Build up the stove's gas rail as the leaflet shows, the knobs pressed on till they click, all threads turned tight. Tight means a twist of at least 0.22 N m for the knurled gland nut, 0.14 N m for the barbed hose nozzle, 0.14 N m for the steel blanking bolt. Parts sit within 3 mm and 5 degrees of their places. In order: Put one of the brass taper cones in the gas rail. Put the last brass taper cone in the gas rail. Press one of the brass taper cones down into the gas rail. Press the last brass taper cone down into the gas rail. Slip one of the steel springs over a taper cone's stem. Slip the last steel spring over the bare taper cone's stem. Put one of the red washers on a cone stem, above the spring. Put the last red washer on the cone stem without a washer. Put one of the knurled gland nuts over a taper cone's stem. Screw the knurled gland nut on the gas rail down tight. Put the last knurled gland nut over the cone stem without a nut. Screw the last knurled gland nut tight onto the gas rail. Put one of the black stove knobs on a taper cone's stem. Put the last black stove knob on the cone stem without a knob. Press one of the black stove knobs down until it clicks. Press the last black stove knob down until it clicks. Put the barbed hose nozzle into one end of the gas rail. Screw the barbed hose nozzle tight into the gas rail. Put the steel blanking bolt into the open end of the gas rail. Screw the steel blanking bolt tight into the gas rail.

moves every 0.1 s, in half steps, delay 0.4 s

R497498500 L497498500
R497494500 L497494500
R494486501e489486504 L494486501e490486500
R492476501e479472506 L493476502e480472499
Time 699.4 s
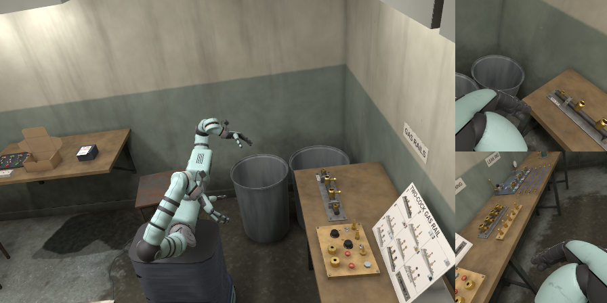C532 R464732522580554527505540408080t513490603i518589604m503590605e387745490 L488743655559554439450465421081t513510603i518411604m503411605e425748722

R489468501500500497500e477462507 L490468502500500497500e474460500
R492462501e477452507 L492462501e473450499
R496456499e477444510 L494456501e471440497
R497450500e477438512 L497450500e469434493
R497446500e476436517 L499444502e468432489
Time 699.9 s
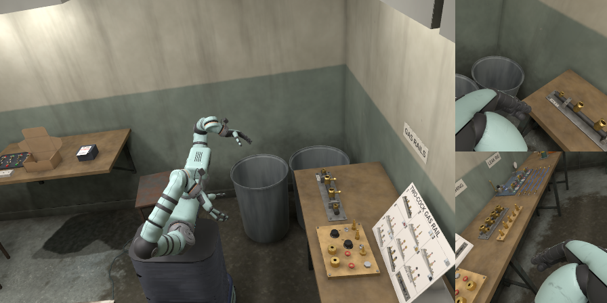C532 R463728522580553527505539408080t513490603i518589604m503590605e385741492 L487740655559553439450465421081t513510603i518411604m503411605e423745722

R497450500e480440512 L499450502e471438492
R497458500e482446506 L497458500e477444497
R498460499e483448505 L497460500e478444495
R498458499e484446507 L499458502e477442494
R497458500e485446509 L499458502e478442492
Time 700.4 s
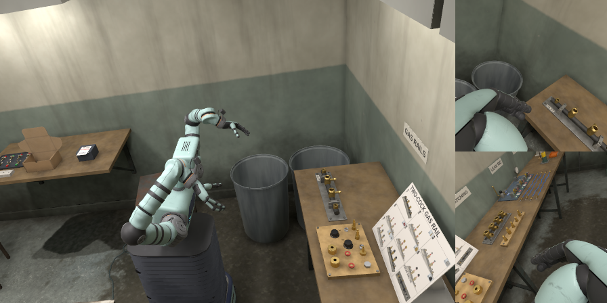C532 R462715522580553527505539408080t513490603i518589604m503590605e377726495 L486726655559553439450465421081t513510603i518411604m503411605e414728720

R497458500e487448507 L497460500e479444494
R497458500e487448507 L497458500e481444492
R500458500e487448507 L500458500e481444492
R500458500e487446510 L500456500e482444490
R497458500e487448510 L497458500e484446492
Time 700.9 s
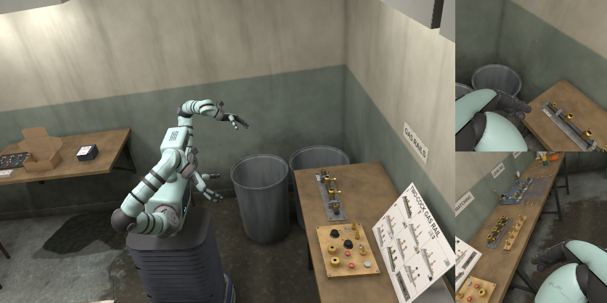C532 R462704522580553527505539408080t513490603i518589604m503590605e372710498 L486715655559553439450465421081t513510603i518411604m503411605e407712718

R497460500e489450507 L497460500e485448493
R497458500e490450510 L499458502e484446492
R498458499e490450510 L499458502e485448490
R500460500e491452508 L499460502e488450493
R500460500e492450509 L500460500e488450493
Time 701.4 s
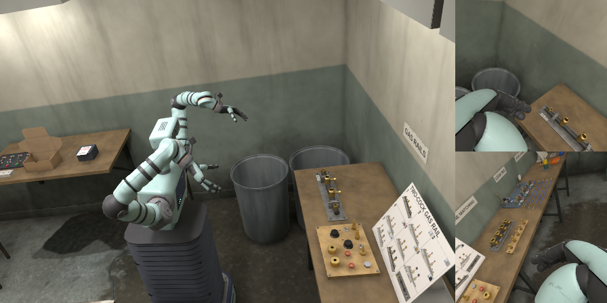C532 R462693522580553527505539408080t513490603i518589604m503590605e368696500 L486704655559553439450465421081t513510603i518411604m503411605e402697716

R499460502e491450508 L498460499e488448493
R497456500e492450509 L497456500e488448490
R498456499e492450509 L499456502e488450490
R498458499e492452509 L499458502e489450491
R500458500e492452509 L500458500e491450492
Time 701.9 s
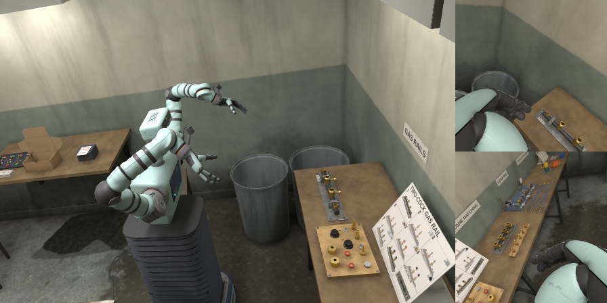C532 R463682522580553527505539408080t513490603i518589604m503590605e366682503 L487694655559553439450465421081t513510603i518411604m503411605e398683713

R500458500e495452509 L500458500e492450491
R500460500e494452508 L500460500e494452492
R500460500e495452509 L500460500e494452492
R499458502e495452509 L500458500e492452491
R500462500e497454507 L499462502499500502500e492452491
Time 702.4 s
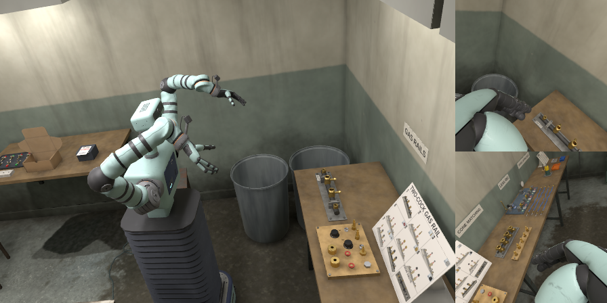C532 R463671522580553527505539408080t513490603i518589604m503590605e364668506 L487683655559553439450465421081t513510603i518411604m503411605e395669711

R500468500500500500500e496456505 L499470502e494454495
R500478500e495464503 L500478500e495462496
R500486500e496478505 L500486500e497476495
hold
hold
